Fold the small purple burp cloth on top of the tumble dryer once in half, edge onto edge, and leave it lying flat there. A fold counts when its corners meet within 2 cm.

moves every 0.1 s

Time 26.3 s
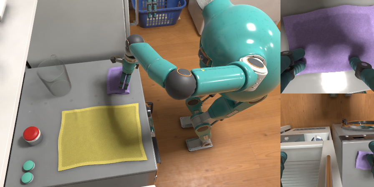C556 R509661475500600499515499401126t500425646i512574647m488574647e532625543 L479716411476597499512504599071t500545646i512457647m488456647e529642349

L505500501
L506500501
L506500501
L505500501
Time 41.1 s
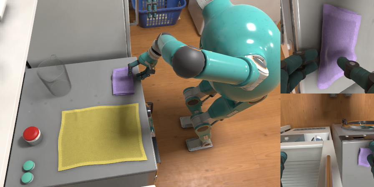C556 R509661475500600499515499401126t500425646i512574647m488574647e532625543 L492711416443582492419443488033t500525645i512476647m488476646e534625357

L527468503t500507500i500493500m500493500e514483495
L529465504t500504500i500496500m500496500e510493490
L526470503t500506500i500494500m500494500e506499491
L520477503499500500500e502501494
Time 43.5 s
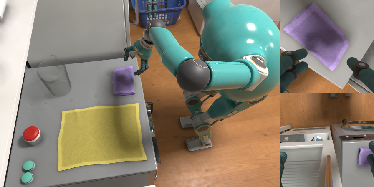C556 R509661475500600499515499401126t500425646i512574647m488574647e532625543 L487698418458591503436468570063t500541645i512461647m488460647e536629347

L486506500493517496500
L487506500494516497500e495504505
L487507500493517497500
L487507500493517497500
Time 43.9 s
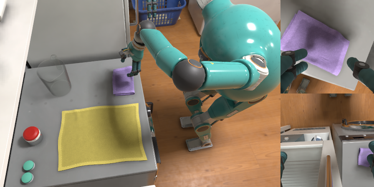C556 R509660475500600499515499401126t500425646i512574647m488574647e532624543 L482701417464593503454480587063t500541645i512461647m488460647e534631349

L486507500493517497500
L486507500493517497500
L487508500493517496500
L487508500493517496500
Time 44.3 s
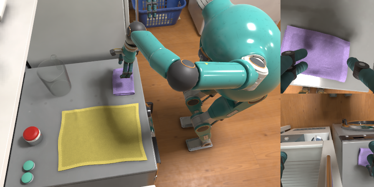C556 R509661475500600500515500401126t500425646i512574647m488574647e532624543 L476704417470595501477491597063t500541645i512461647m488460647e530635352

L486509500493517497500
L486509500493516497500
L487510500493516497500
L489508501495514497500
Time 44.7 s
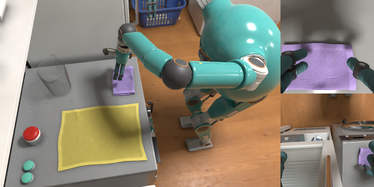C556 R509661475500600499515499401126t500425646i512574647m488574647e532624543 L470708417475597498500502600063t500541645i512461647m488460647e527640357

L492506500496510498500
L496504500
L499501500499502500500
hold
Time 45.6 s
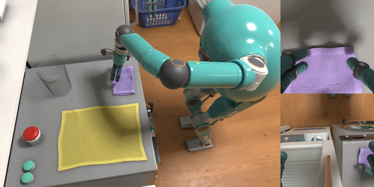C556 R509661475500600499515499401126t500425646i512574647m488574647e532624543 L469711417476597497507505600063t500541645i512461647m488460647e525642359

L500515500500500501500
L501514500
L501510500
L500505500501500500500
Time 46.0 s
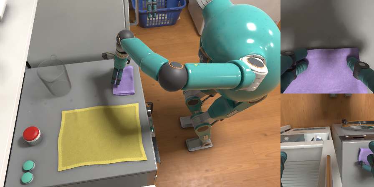C556 R509661475500600499515499401126t500425646i512574647m488574647e532624543 L469717417475597497507505600063t500541645i512461647m488460647e524645358

L500502500
Lt500499500m500501500
Lt500502500i500498500m500498500
hold
L501501500500499500500t500505500i500497500m500496500
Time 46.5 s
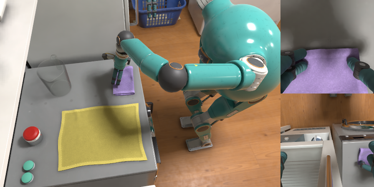C556 R509661475500600499515499401126t500425646i512574647m488574647e532624543 L469717417475597498507504600065t500541645i512459647m488460646e524645358

Lm500496500
L501501499500499500500t500506500i500497500m500494500
L500501499500498500500t500506500i500497500m500494500
L500501499t500506500m500494500
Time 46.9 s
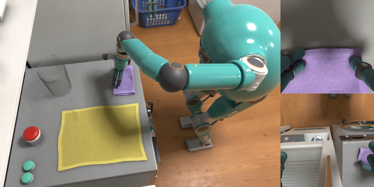C556 R509661475500600499515499401126t500425646i512574647m488574647e532624543 L469717417475597497505504600072t500545645i512456647m488456646e524645358

Lt500506500m500494500
L500501500
hold
hold
L500494501t500505500i500499500m500496501
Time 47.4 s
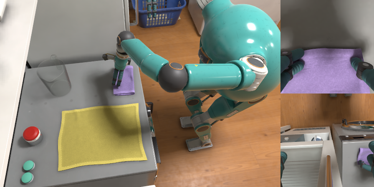C556 R509661475500600499515499401126t500425646i512574647m488574647e532624543 L469717417475597497505504600076t500547645i512455647m488454646e525645358

L501486500
L504476499t500503500m500498500
L509468498t500498500i500499500m500502500
L518463496t500496500m500503500
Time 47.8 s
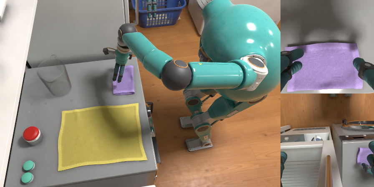C556 R509661475500600499515499401126t500425646i512574647m488574647e532624543 L472706416475597497505504600080t500550645i512455647m488451647e527640356

L528462495m500503500
L537468493
L541476493
L536484494e516484485
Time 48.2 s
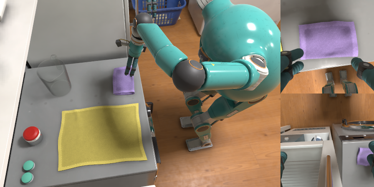C556 R509661475500600499515499401126t500425646i512574647m488574647e532624543 L488693414474597498505504600077t500547645i512454647m488454647e534632349

L526491495
L514496498
hold
L500500500
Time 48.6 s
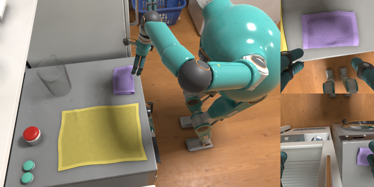C556 R509661475500600499515499401126t500425646i512574647m488574647e532625543 L493691413475597498505504600077t500547645i512454647m488454647e537629346

hold
hold
hold
hold
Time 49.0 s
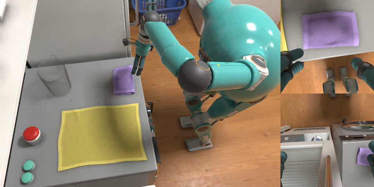C556 R509661475500600499515499401126t500425646i512574647m488574647e532625543 L493691413475597498505504600077t500547645i512454647m488454647e537629346

hold
hold
hold
hold
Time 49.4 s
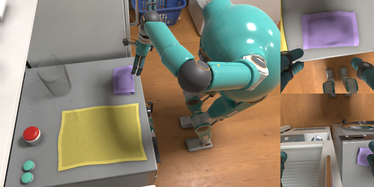C556 R509661475500600499515499401126t500425646i512574647m488574647e532625543 L493691413475597498505504600077t500547645i512454647m488454647e537629346

done
